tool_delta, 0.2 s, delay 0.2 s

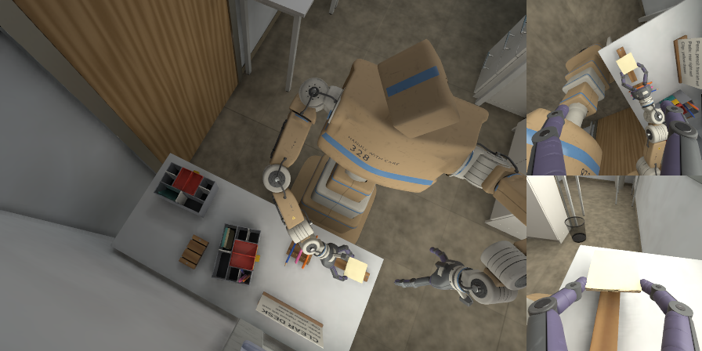R 330 1253 28, 73 60 -34, -39 -5 -92, 70, tips 0 -44 146, 0 42 146. L 447 933 21, -20 96 21, -79 -3 -61, 126, tips 0 75 146, 0 -74 147. Base. Camera 1316, 0 95 30, 100 0 0

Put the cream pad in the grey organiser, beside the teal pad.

R480504387491485468485t500525496i500464491 L499500500500500500500 B500500500
